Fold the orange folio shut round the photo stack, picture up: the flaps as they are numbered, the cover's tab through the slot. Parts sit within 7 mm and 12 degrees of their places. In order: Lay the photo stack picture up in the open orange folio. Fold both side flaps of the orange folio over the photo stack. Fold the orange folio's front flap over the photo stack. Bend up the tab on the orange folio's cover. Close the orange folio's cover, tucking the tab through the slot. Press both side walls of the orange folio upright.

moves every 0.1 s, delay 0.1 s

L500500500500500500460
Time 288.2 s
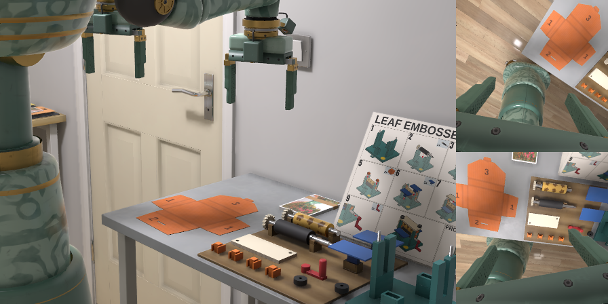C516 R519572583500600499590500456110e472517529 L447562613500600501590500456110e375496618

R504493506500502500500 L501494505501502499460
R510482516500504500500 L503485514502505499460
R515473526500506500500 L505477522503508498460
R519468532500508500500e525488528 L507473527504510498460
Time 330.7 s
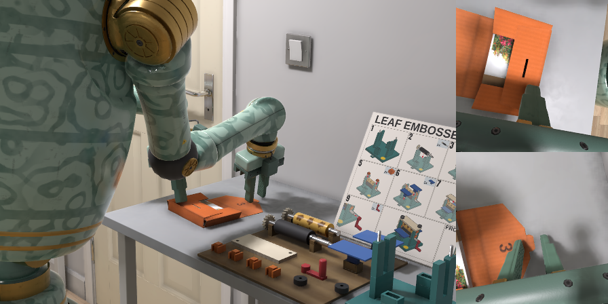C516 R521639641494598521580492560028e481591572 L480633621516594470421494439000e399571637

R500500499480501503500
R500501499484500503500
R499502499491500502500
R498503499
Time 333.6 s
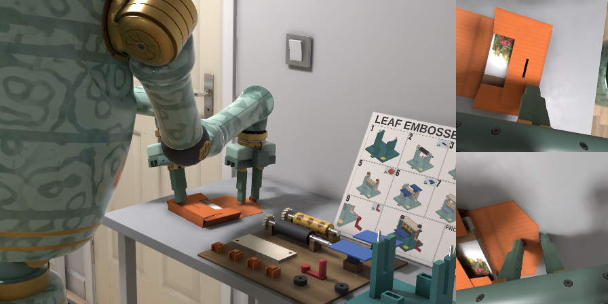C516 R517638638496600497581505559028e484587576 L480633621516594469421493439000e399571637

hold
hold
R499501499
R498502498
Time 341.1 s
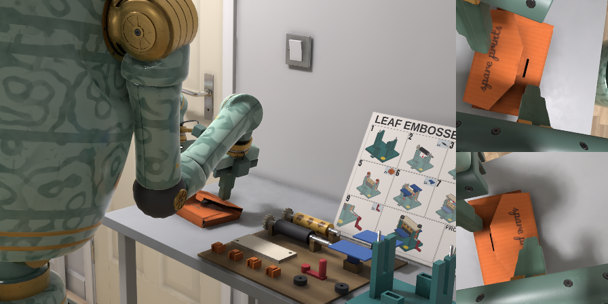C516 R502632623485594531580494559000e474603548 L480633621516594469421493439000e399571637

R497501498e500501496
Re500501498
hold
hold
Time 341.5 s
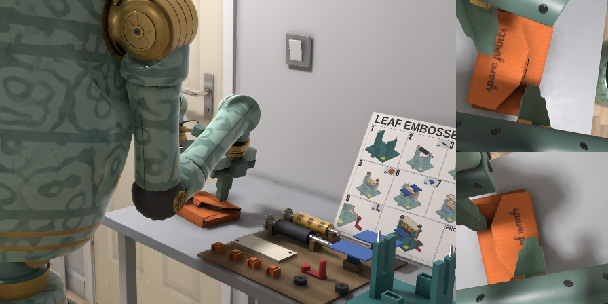C516 R501632622485594531581494559000e474603547 L480633621516594469421493439000e399571637

R500501500
R499503499
R498503498
R497502498e501501494 L500502500
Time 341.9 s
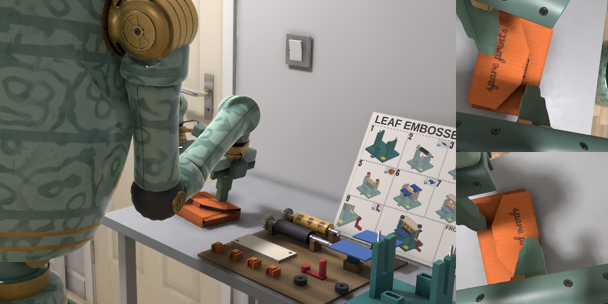C516 R501633622485594531580494559000e474603546 L480633621516594469421493439000e399571637

R498503498e502501494
R499504499e499501497
R500503500500500500500
hold
hold
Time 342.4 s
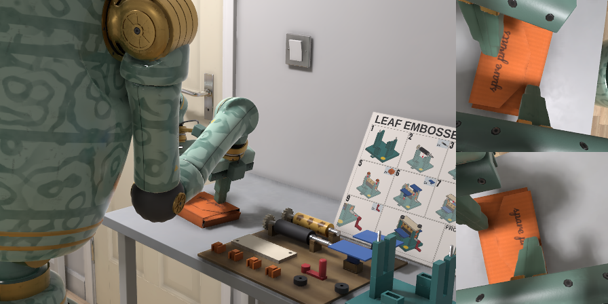C516 R500633622485594531580493559000e474603545 L480633621516594469421493439000e400571637

R501498499 L500496501
R502493495498500500500 L500492504501500501500
R508491483494501498500 L503491517506501502500
R515493471489501495500 L505493531512503504500
R519498462485502494500 L506497542515503506500
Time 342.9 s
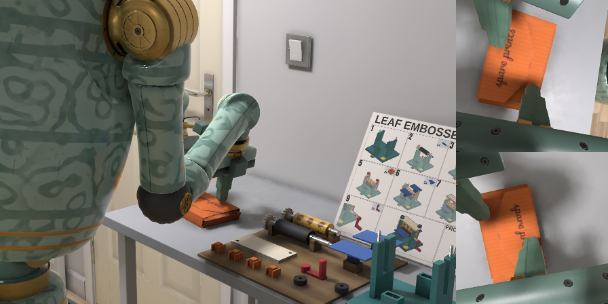C516 R503631616488596525581495559000e482604541 L481631627513596475420495440000e403567638

R520503461483502494500e547496477 L506502544516503506500
R514511472486501495500e532496485 L504510530514502506500
R506517486490500496500e510499496 L503516514510501505500
R499514498494500497500e498500503 L503514503506501503500
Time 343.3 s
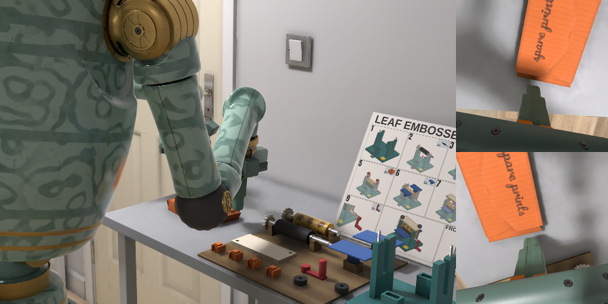C516 R510634603497600504582500557000e494603535 L483633642503600495418499442000e412563634

R497508505e495500507 L504509496
R495504507 L505504492
R494501508 L505502491
R495500507 L505501492
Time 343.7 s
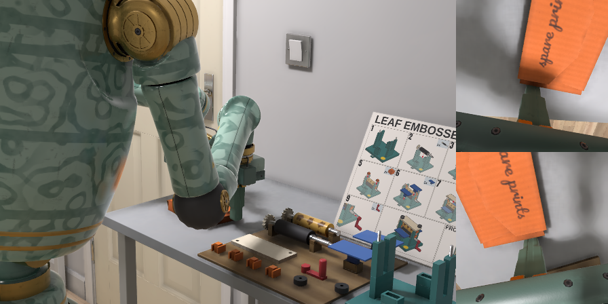C516 R509637605499600501582500557000e492603538 L485637641501600499418500443000e415564631

R496500506500500500500 L504501493500500500500
L503501495
L502501496
hold
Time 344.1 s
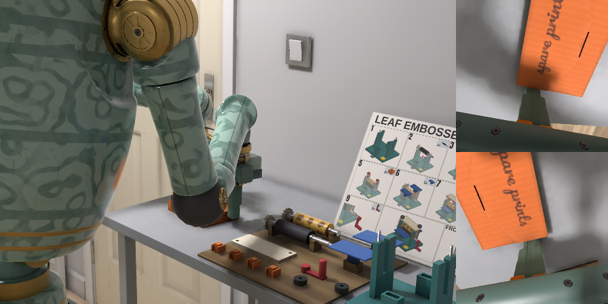C516 R508637606500600500582500557000e492603539 L485637639500600500418500443000e416564630

hold
R500496497 L499497501
R504490492501500500540 L495491506499500499540
R509480489503500499540 L493480512500500497540
R512471488506499498540 L494470515500500493540
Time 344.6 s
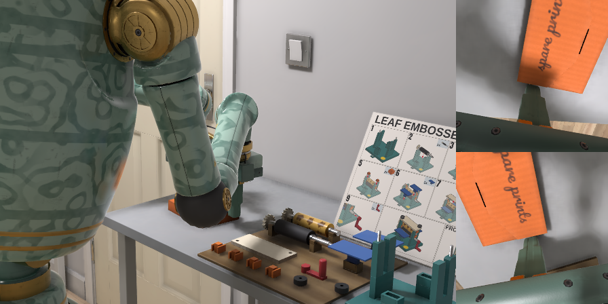C516 R509634604500600501582499557012e497603536 L484634641501600500418501443012e412562634

R514462490510499497540 L496461517499500490540
R514457492512500497540 L497457516499501488540
R511463494510500497540 L498463512499501489540
R508474496507499497530e517493492 L499473509499500492530
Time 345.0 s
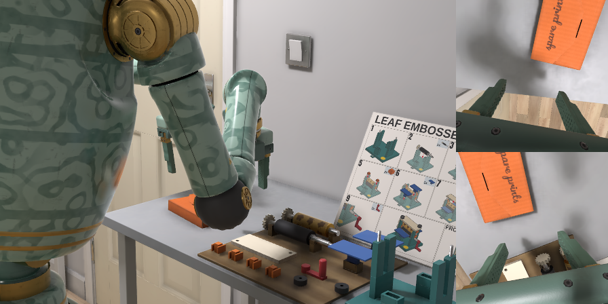C516 R515617600504599517581487557094e505600530 L483617648517599499419514443094e399558644

R505487498e512495496 L500486505
R502496499
hold
hold
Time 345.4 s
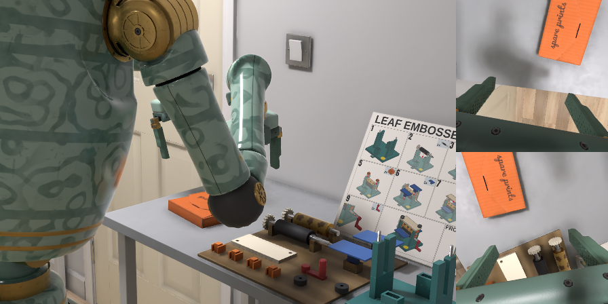C516 R517612600506598521580483557110e508599529 L483612650522598499420517443110e398557646

hold
hold
hold
hold
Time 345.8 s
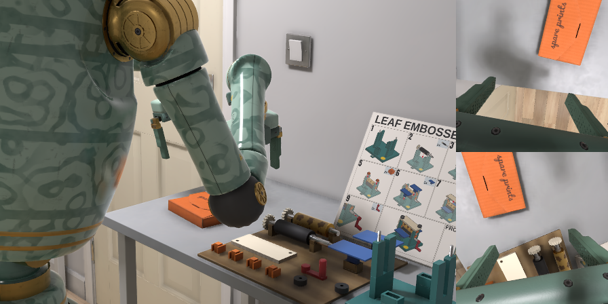C516 R517612600506598521580483557110e508599529 L483612650522598499420517443110e398557646

hold
hold
hold
hold
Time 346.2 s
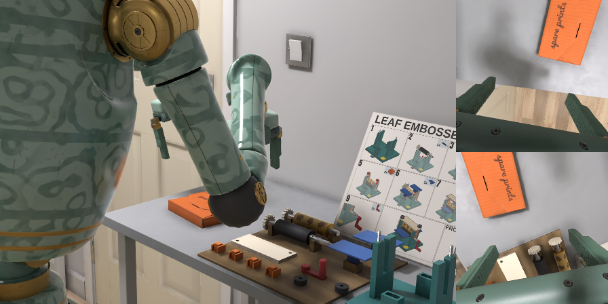C516 R517612600506598521580483557110e508599529 L482612650522598499420517443110e398557646

done
